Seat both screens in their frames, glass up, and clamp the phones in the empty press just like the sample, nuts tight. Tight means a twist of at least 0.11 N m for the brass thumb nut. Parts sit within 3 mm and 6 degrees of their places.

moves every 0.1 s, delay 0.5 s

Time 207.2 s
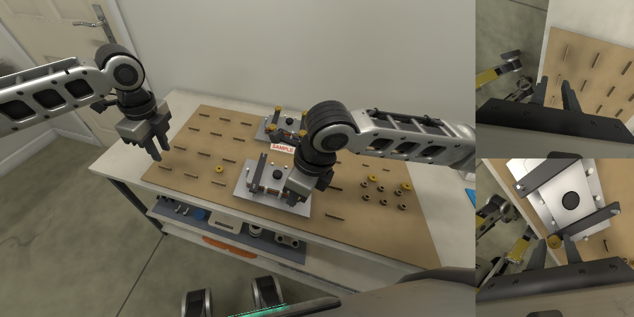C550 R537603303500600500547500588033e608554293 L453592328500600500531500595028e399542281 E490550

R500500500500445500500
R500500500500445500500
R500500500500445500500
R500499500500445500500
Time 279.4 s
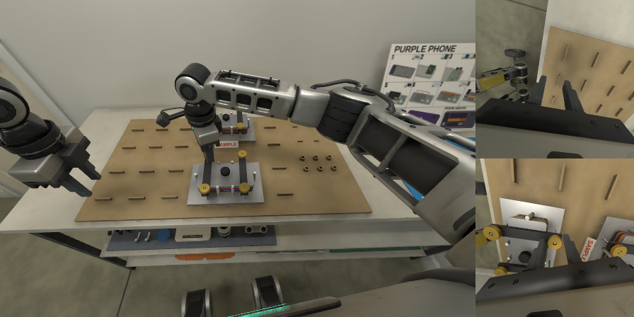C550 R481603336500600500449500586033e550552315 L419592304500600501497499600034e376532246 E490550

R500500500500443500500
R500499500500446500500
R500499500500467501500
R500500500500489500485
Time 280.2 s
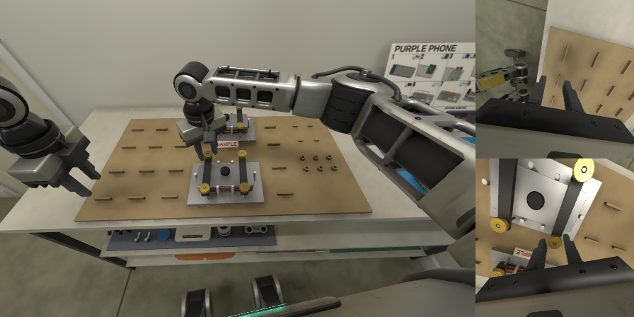C550 R481603336500600500421500439033e550546316 L419592304500600501497499600034e376532246 E490550

R500500500500501500490
hold
R500500500500500500500
hold
R500500500500504500500
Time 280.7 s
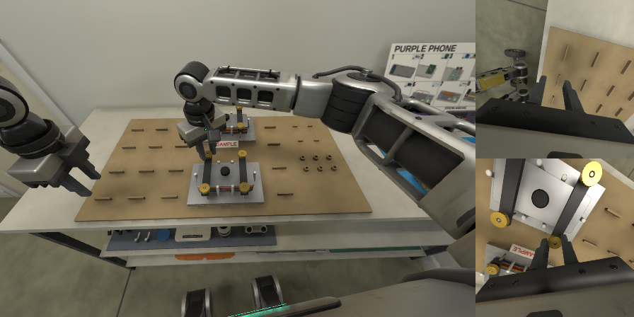C550 R481603336500600500423500436025e550546316 L419592304500600501497499600034e376532246 E490550

R500500500500524500500
R500500500500546500500
R500501500500556500500e500504499
R500501500500557500500
R500501500500557500500
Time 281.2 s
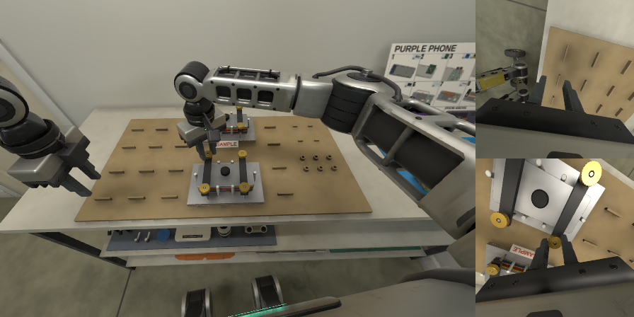C550 R481603336500600500423500436025e550546316 L419592304500600501497499600034e376532246 E490550

R500501500500558500500
R500501500500558500500e499504499
R500501500500558500500
R500501500500558500500
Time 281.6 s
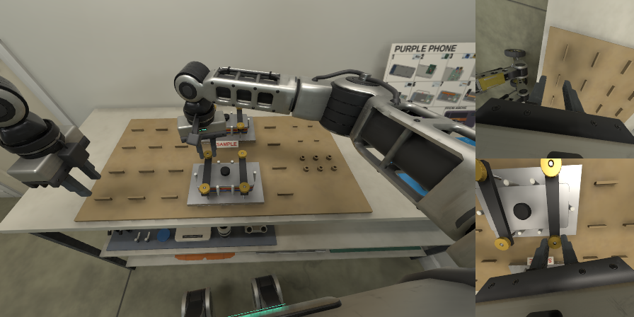C550 R481603336500600500401500489025e550548316 L419592304500600501497499600034e376532246 E490550

R500501500500557500500
R500501500500557500500
R501501500500558500500e500505499
R501501500500558500500
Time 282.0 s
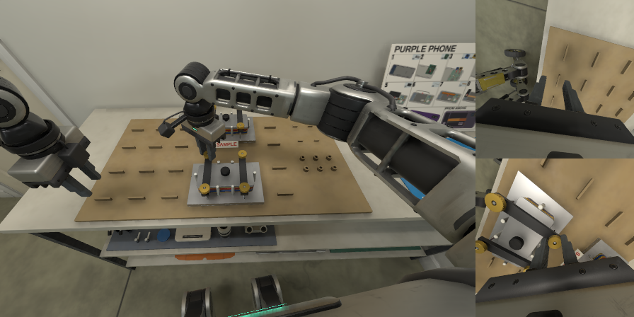C550 R481603336500600500421500561025e550550315 L419592304500600501497499600034e376532246 E490550

R500501500500557500500
R500501499500557500500
R500501499500558500500
R500501499500558500500e498507497
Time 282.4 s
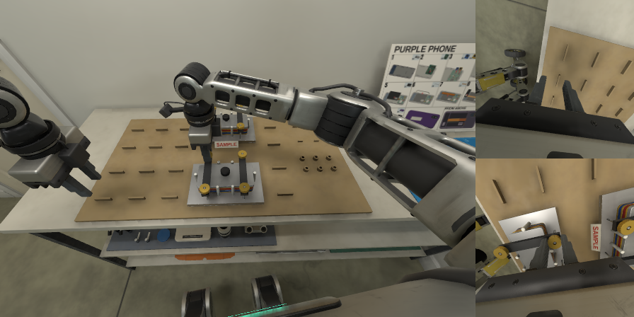C550 R481603336500600500508500600025e549554314 L419592304500600501497499600034e376532246 E490550

R500501499500557500500
R500501499500557500500
R500501499500558500500
R500501499500558500500
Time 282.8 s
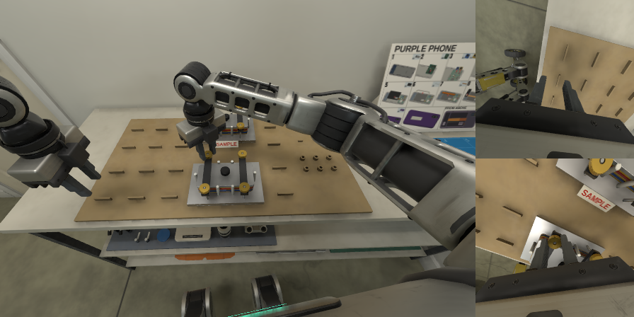C550 R481603336500600500582500557025e548557313 L419592304500600501497499600034e376532246 E490550

R500501499500557500500e497508496
R500501499500557501500
R500501499500554501500
R500501500500533500500
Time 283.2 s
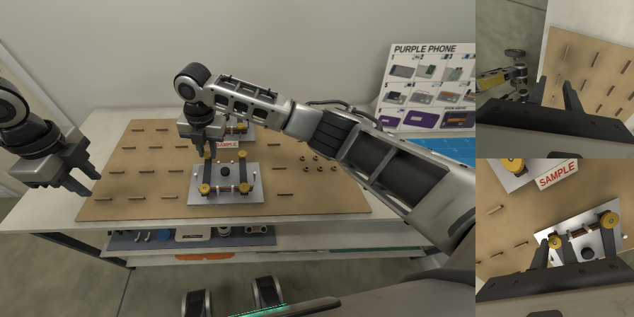C550 R481603336500600500596500473025e547561312 L419592304500600501497499600034e376532246 E490550

R500501500500511500514
R500501500500502500508
hold
hold
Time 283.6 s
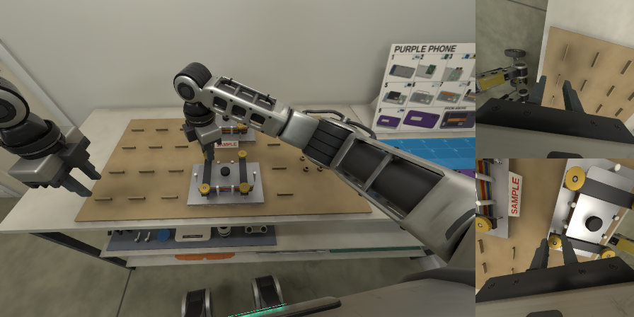C550 R481603336500600500541500409025e546565310 L419592304500600501497499600034e376532246 E490550

R499499500500495500500
R499499500500475500500
R500500500500453500500
R501500500500444500500
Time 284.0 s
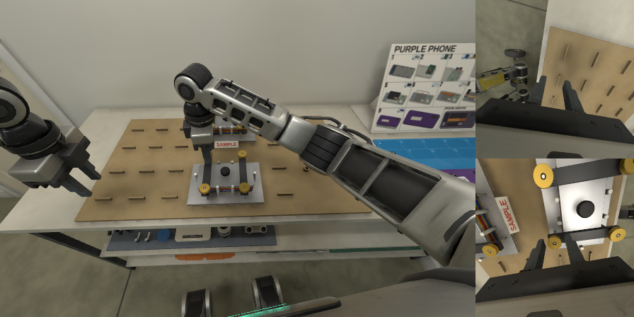C550 R481603336500600500512500401033e545567308 L419592304500600501497499600034e376532246 E490550

R500500500500442500500e506487507
R499500500500442500500
R500499500499442500500
R500500500499442500500
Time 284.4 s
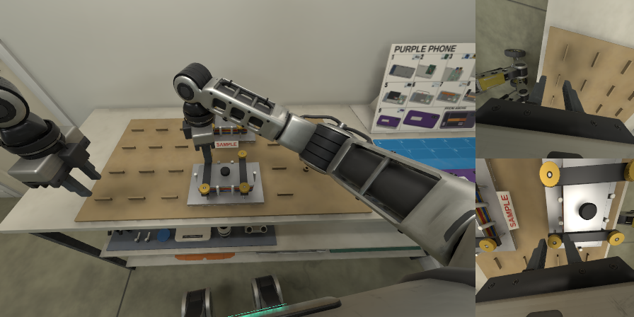C550 R481603336500600500520500402033e545566309 L419592304500600501497499600034e376532246 E490550

R500500500500442500500
R500500500500442500500
R500500500500441500500e503489504
R500500500500441500500
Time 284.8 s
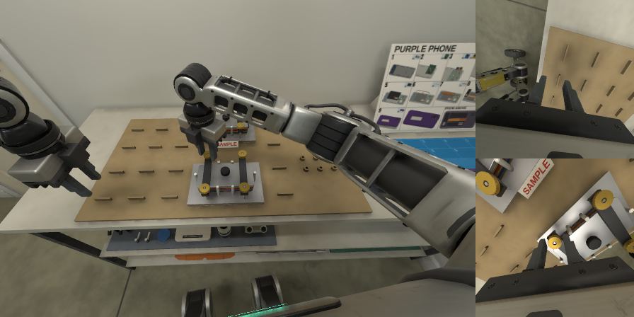C550 R481603336500600500592500460033e547561312 L419592304500600501497499600034e376532246 E490550

R500500500500442500500
R500500500500442500500
R500500500500442500500
R500500500500442500500
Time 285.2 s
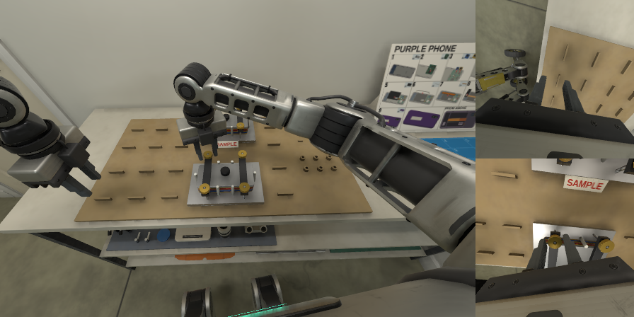C550 R481603336500600500593500536033e548558313 L419592304500600501497499600034e376532246 E490550

R500500500500442500500e500490503
R500500500500442500500
R500499500500442500500
R500500500500441500500
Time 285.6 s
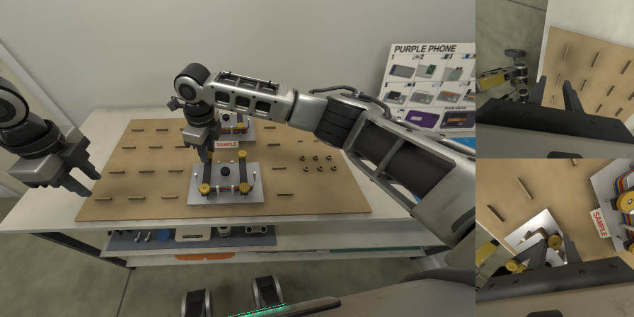C550 R481603336500600500520500598033e549554314 L419592304500600501497499600034e376532246 E490550

R500500500500441500500
R501500500500442500500
R500500500500442500500
R500500500500442500500e499492502
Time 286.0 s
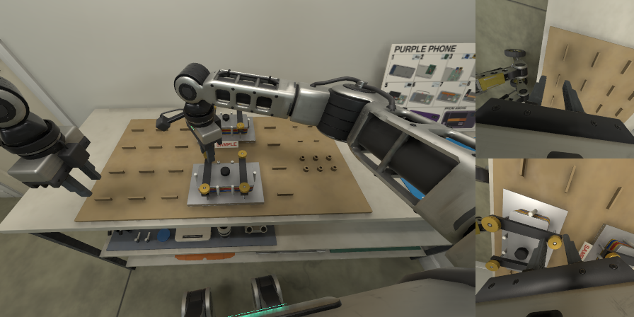C550 R481603336500600500436500577033e550550315 L419592304500600501497499600034e376532246 E490550

R500500500500446500500
R500499501500466500500
R500500500500488500485
hold
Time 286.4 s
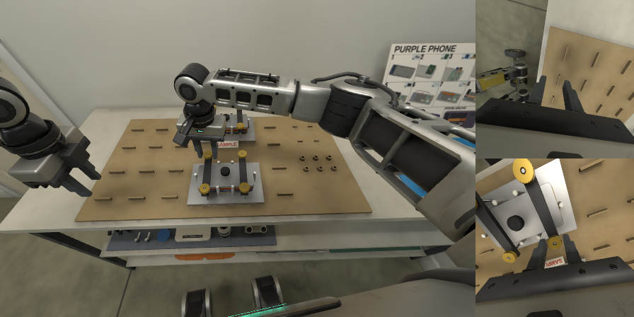C550 R481603336500600500400500499033e550549316 L419592304500600501497499600034e376532246 E490550

hold
hold
R500501500500501500492
hold
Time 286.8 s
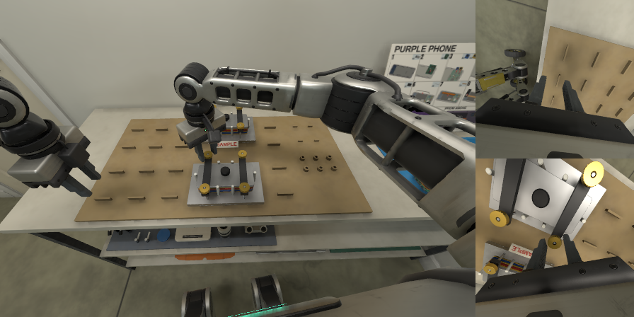C550 R481603336500600500427500432033e550546316 L419592304500600501497499600034e376532246 E490550

hold
R500501500500524500500
R500501500500549500500
R500501500500558500500
R500501500500559500500e500503499
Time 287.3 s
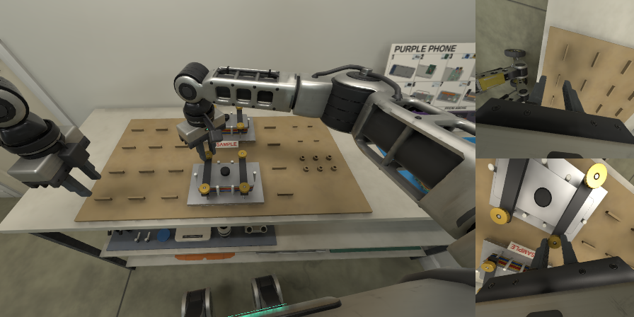C550 R481603336500600500427500431024e550546316 L419592304500600501497499600034e376532246 E490550

R500501500500559500500
R500501500500558500500
R500501500500558500500
R500501500500558500500
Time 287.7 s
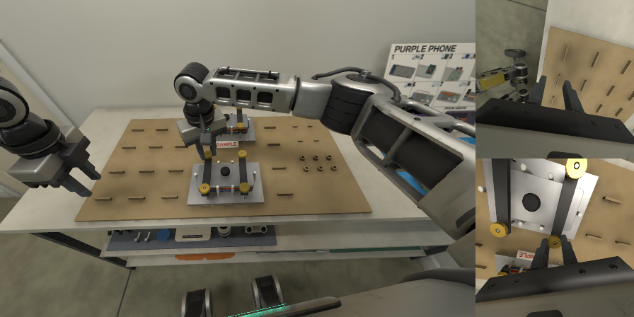C550 R481603336500600500412500452024e550547316 L419592304500600501497499600034e376532246 E490550

R500501500500558500500e500505499
R500501500500559500500
R500501500500559500500
R500501500500558500500
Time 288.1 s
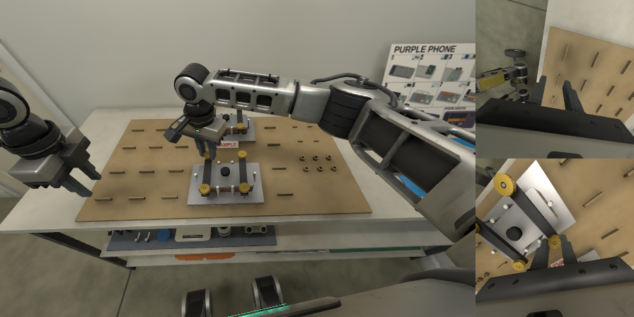C550 R481603336500600500408500538023e550550315 L419593304500600501497499600034e376532246 E490550

R500501500500558500500
R500501500500558500500e499506498
R500501500500558500500
R500501500500558500500
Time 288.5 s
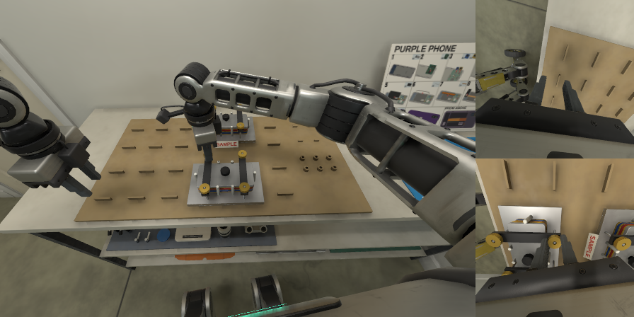C550 R481603336500600500482500598023e549552315 L419592304500600501497499600034e376532246 E490550

R500501500500559500500
R500501500500559500500
R500501500500558500500e498508497
R500501500500558500500
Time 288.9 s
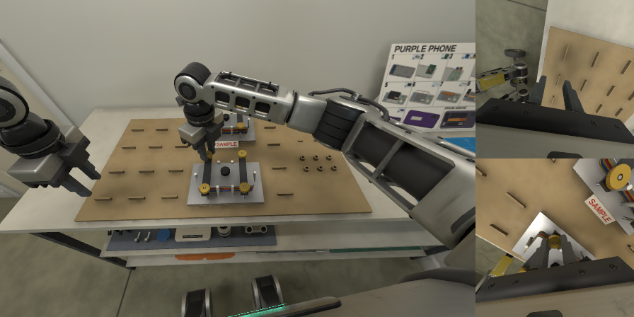C550 R481603336500600500565500576023e549555314 L419592304500600501497499600034e376532246 E490550

R500501500500558500500
R500501500500558500500
R500501500500559500500
R500501500500555500500e496508495
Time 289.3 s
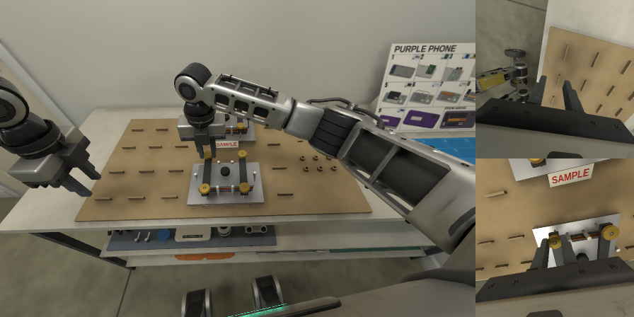C550 R481603336500600500600500496023e548560312 L419592304500600501497499600034e376532246 E490550

R500501500500534500500
R500501500500511500515
R500501500500501500510
hold
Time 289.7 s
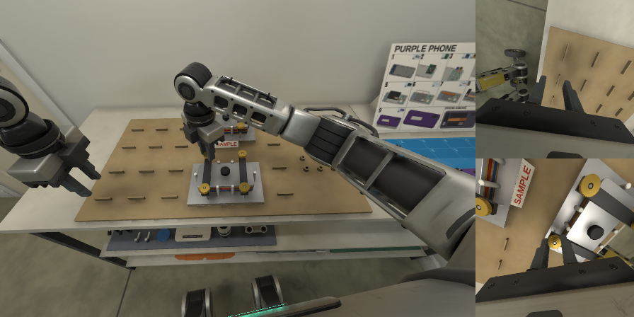C550 R481603336500600500560500420023e546564310 L419592304500600501497499600034e376532246 E490550

R500500500500500500500
R500499500500496500500
R500499500500476500500
R500500500500456500500
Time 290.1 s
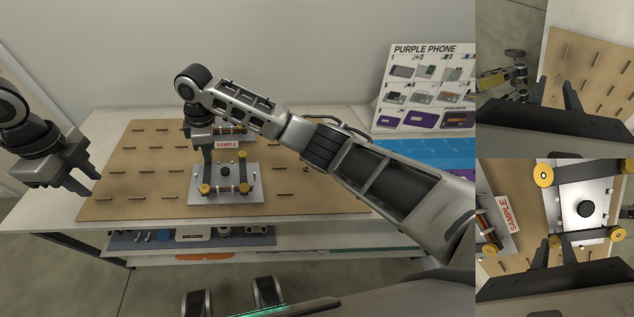C550 R481603336500600500512500401025e545566309 L419592304500600501497499600034e376532246 E490550

R500500500500447500500
R500500501500445500500
R500500500500445500500e505488506
R500500500500445500500
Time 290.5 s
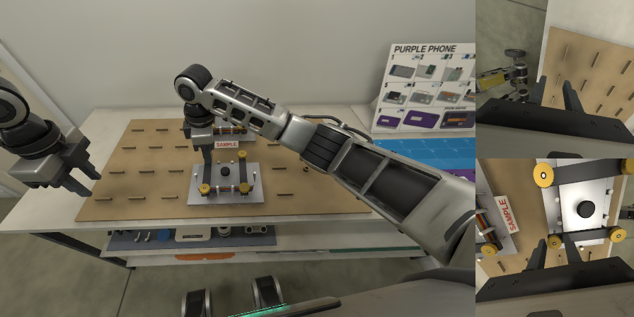C550 R481604336500600500514500401033e545566309 L419592304500600501497499600034e376532246 E490550

R500499500500444500500
R500500500500445500500
R500500500500445500500
R500500500500445500500
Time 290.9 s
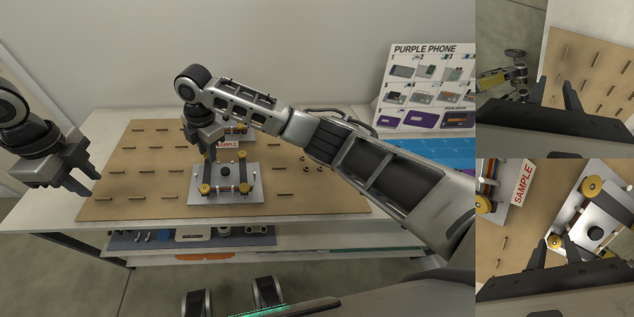C550 R481604336500600500578500437033e547563311 L419592304500600501497499600034e376532246 E490550

R500500500500445500500
R500500500500445500500e501489504
R500500500500445500500
R500500500500445500500
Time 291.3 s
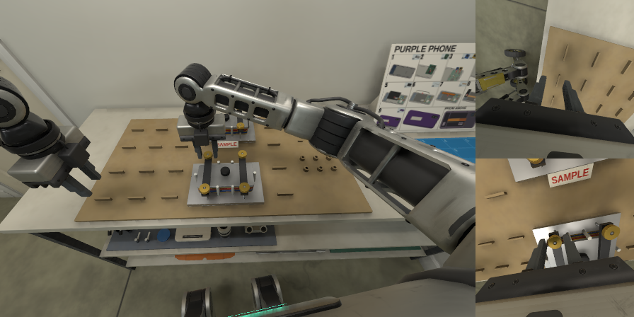C550 R481604336500600500599500517033e548558313 L419592304500600501497499600034e376532246 E490550

R500500500500444500500
R500500500500444500500
R500500500500445500500
R500500500500445500500
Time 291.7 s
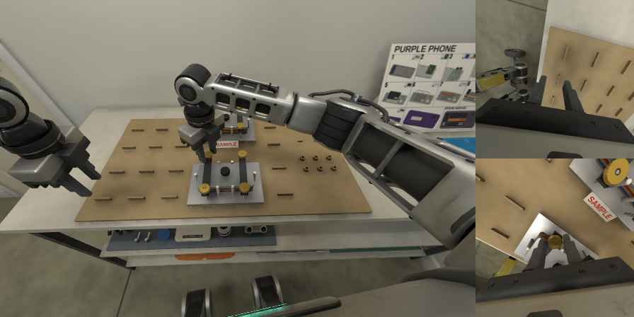C550 R481604336500600500553500585033e549555314 L419592304500600501497499600034e376532246 E490550

R500499500500445500500e501491502
R501500500501445500500
R500500500500445500500
R500500500500445500500
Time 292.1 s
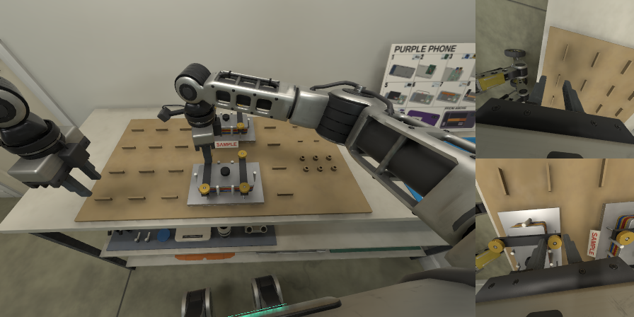C550 R481604336500600500471500596033e550552315 L419592304500600501497499600034e376532246 E490550

R500500500500445500500
R500500500500444500500
R500500500500444500500e501494501
R500500500500449500500
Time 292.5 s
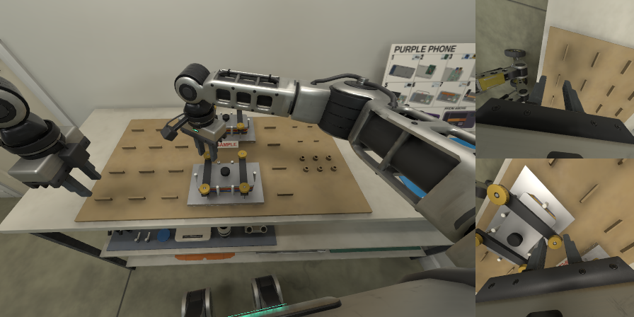C550 R481604336500600500409500542033e550549315 L419592304500600501497499600034e376532246 E490550

R500500501500469500500
R500500500500489500485
hold
hold
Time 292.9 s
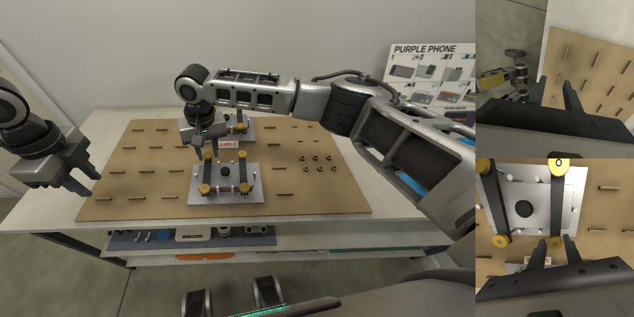C550 R481604336500600500405500470033e550548316 L419592304500600501497499600034e376532246 E490550

hold
R500500500500500500492
hold
hold
